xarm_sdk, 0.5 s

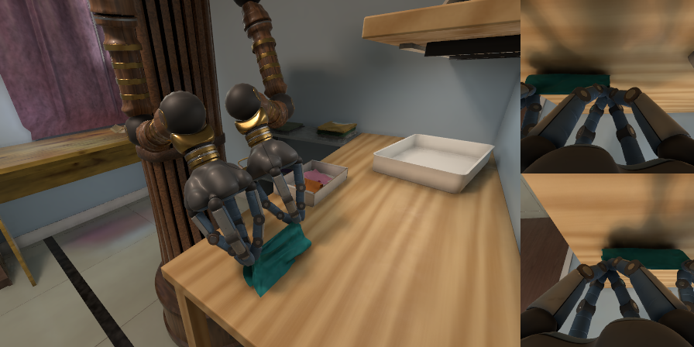R 564 -302 867, 51 0 -86, 61 71 36, 0, tips 0 -8 181, 12 -1 181, -1 12 181, -11 2 182. L 563 -143 870, 51 0 -86, -61 71 -36, 0, tips 0 9 179, 12 1 181, -1 -11 181, -10 0 183. Base. Camera 825 -540 1178, -62 68 -40, 75 66 -4
right.set_servo_cartesian([564.1, -301.5, 866.6, 157.4, 21.3, 130.6])
right.set_gripper_position(0)
right.move_thumb(0.0, -7.6, 181.0)
right.move_index(12.5, -1.0, 180.8)
right.move_middle(-0.9, 11.5, 180.6)
right.move_ring(-11.3, 1.7, 181.5)
left.set_servo_cartesian([563.2, -143.4, 869.9, -157.4, 21.2, -130.9])
left.set_gripper_position(0)
left.move_thumb(0.0, 8.5, 179.1)
left.move_index(12.1, 1.5, 180.9)
left.move_middle(-0.7, -10.9, 181.0)
left.move_ring(-9.8, -0.2, 183.2)
base.move(0.0, 0.0, 0.0)

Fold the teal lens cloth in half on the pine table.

right.set_servo_cartesian([546.1, -301.0, 852.5, 155.3, 22.8, 129.8])
right.move_thumb(0.0, 9.7, 170.9)
right.move_index(-10.5, 0.1, 166.7)
right.move_middle(0.0, -11.0, 167.2)
right.move_ring(13.0, 0.4, 166.0)
left.set_servo_cartesian([545.8, -143.6, 856.2, -154.9, 22.9, -130.0])
left.move_thumb(0.0, -5.0, 171.1)
left.move_index(-10.9, 0.4, 166.4)
left.move_middle(0.3, 12.5, 166.4)
left.move_ring(16.3, -0.1, 168.0)
base.move(0.2, -0.1, 0.0)
